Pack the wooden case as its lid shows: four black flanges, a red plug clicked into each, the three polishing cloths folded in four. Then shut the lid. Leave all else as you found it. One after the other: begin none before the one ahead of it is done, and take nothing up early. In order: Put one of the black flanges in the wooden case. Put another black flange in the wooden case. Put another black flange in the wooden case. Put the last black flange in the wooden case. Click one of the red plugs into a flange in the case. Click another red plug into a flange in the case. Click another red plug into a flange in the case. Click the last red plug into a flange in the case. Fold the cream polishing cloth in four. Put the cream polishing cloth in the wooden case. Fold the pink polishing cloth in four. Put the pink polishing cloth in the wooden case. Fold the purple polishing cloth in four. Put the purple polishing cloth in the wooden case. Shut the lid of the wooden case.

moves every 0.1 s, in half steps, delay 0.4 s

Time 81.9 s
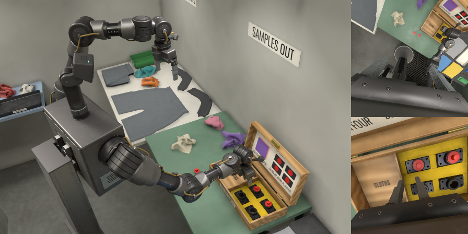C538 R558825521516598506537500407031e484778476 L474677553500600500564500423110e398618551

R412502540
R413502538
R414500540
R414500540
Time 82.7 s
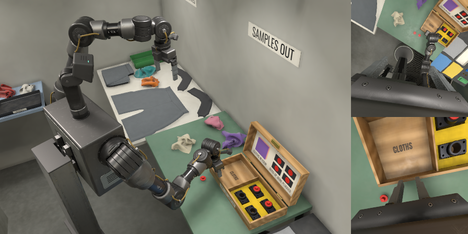C538 R523825538516598506537500407031e466787475 L474677553500600500564500423110e398618551

R474542510
R485548506
R491548503
R493542503
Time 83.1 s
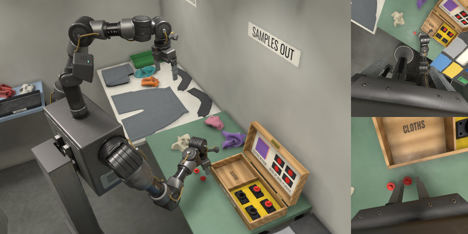C538 R510828544516598506537500407031e462789474 L474677553500600500564500423110e398618551

R496532501
R498520502
R498512502
hold
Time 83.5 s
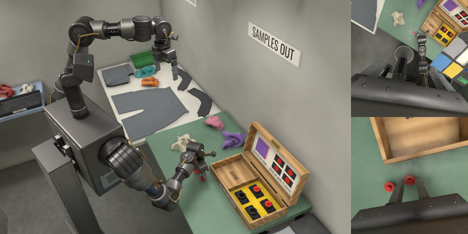C538 R507838544516599506537500407031e461790473 L474677553500600500564500423110e398618551

R500502500
hold
hold
hold
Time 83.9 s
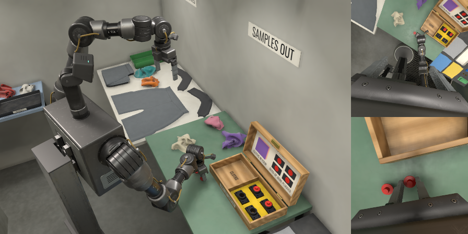C538 R507841545516599506537500407031e460790473 L474677553500600500564500423110e398618551

R500500500500500500469
hold
hold
hold
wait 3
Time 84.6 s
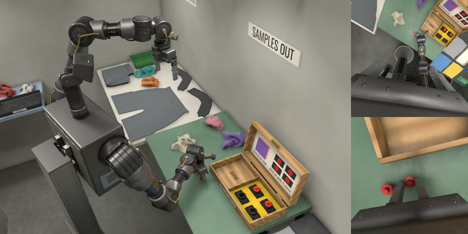C538 R507841545516599506537500407015e460790473 L474677553500600500564500423110e398618551

hold
R500494500
R500488500
R500474500
R500462502
R502446502
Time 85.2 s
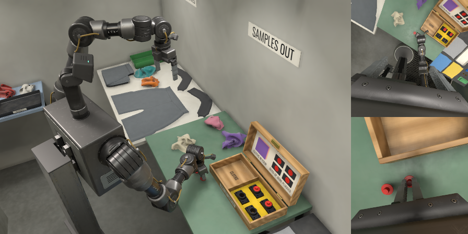C538 R507841545516599506537500407014e460790473 L474677553500600500564500423110e398618551

R504438499500502500500
R512440490
R522452475
R540472456
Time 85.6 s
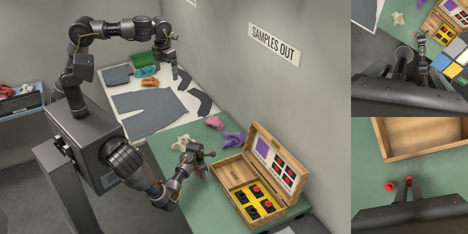C538 R507831545516598507537500407014e461789474 L474677553500600500564500423110e398618551

R555488438
R562498429
R565500428
R565500426
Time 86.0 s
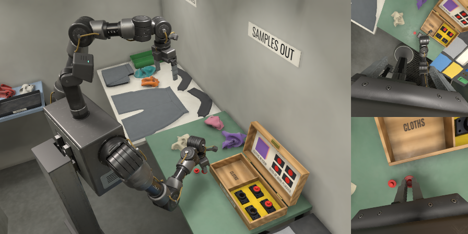C538 R512823540516598507536500407014e462789473 L474677553500600500564500423110e398618551

R565500426
R563500427
R565500428
R565498428
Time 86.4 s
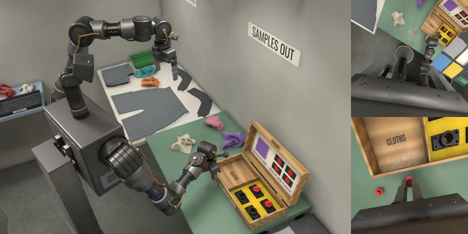C538 R525823525516599507536501407014e463790469 L474677553500600500564500423110e398618551

R565498426
R565498426
R565500428
R565500428
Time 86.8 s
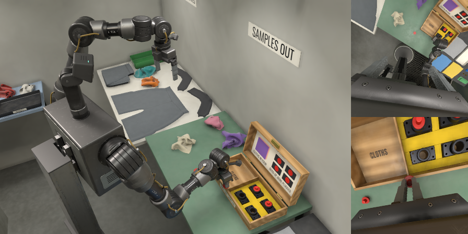C538 R538823510516599507536501407014e466789466 L474677553500600500564500423110e398618551

R562500429
R555504436
R545512447
R532518465
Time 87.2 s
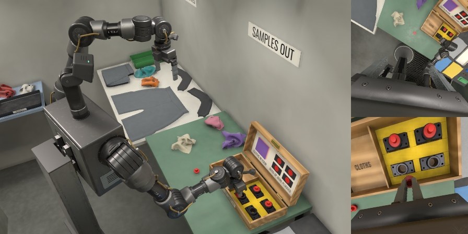C538 R552823495516599507536500407014e472787464 L474677553500600500564500423110e398618551

R520520477
R510516488
R505510493
hold
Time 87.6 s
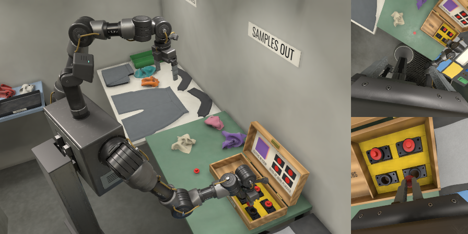C538 R562826483516599506536500407014e478785462 L474677553500600500564500423110e398618551

hold
hold
hold
R500500500
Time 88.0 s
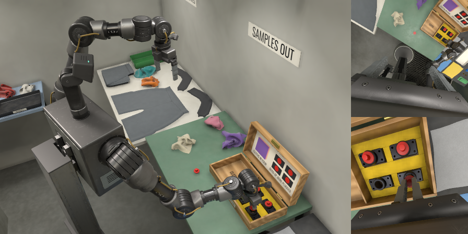C538 R563828482516599506536500407014e479785461 L474677553500600500564500423110e398618551

R502502500
R502504500
R500506502
R500506502500500498500
R500508502
R500508500
R500510500500498500500
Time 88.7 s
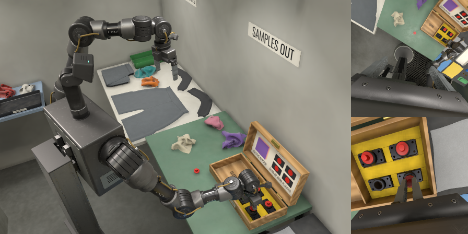C538 R563828482516599506536500407014e479785461 L474677553500600500564500423110e398618551

R502510500
R500508500
R500508500
R498508500
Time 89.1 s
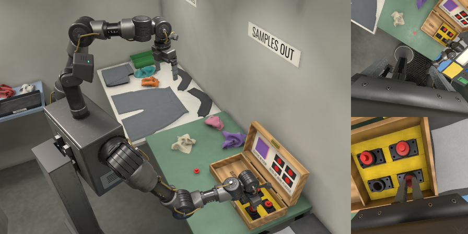C538 R563830482517598506536500407014e479785461 L474677553500600500564500423110e398618551

R500510500
R500510500
R500510500
R500510500
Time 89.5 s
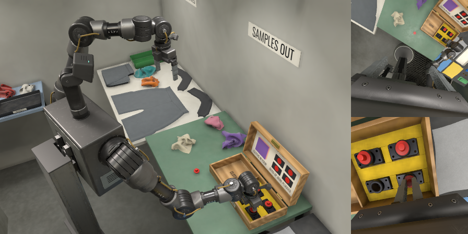C538 R563832482517598507537500407014e479785461 L474677553500600500564500423110e398618551

R500514500
R500516500
R500520500
R500524500
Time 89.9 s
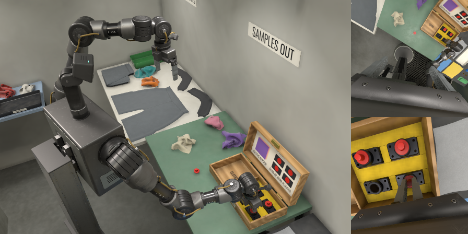C538 R563833482517598507537500407014e479785460 L474677553500600500564500423110e398618551

R500524500
R500526500
hold
hold
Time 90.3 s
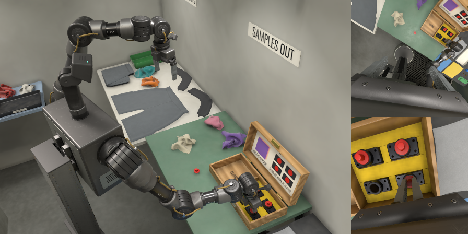C538 R563834482517598507537500407014e479785460 L473677553500600500564500423110e398618551

hold
R500520500
R500514500
R500508500
R500502500
R502498500
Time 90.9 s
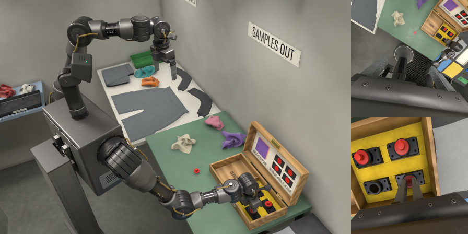C538 R563834482518598506536500407014e479785460 L473677553500600500564500423110e398618551

R502496500
hold
hold
hold
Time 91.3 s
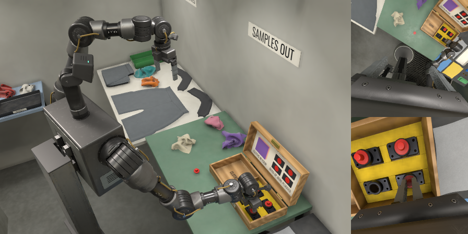C538 R563834482517598506537500407014e479785460 L474677553500600500564500423110e398618551

R498496500500500500517
R498498500
hold
hold
hold
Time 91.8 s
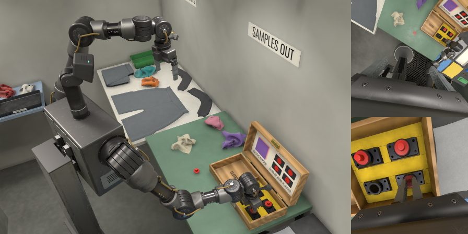C538 R564834482516598506537500407014e479785460 L474677553500600500564500423110e398618551

hold
hold
hold
hold
R500494500
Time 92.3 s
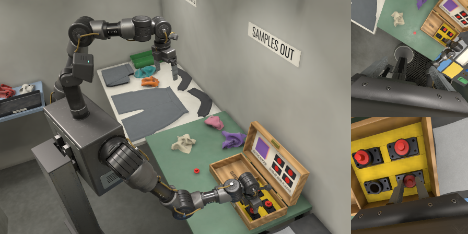C538 R563833482517598506537500407031e479785460 L474677553500600500564500423110e398618551

R500486500
R500472500
R497464504
R487464520
R469472539
R452484559
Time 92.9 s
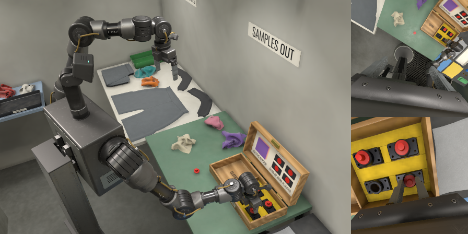C538 R563831482517598506537500407031e479785461 L474677553500600500564500423110e398618551

R440494571
R437500575
R437500577
R437502577
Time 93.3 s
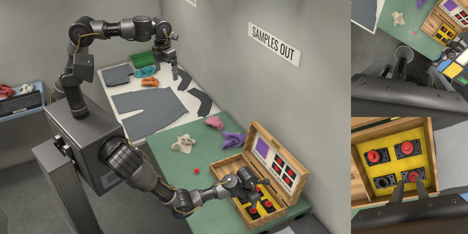C538 R559825488517598506537500407031e476786463 L474677553500600500564500423110e398618551

R437502577
R435500576
R437500577
R437500577
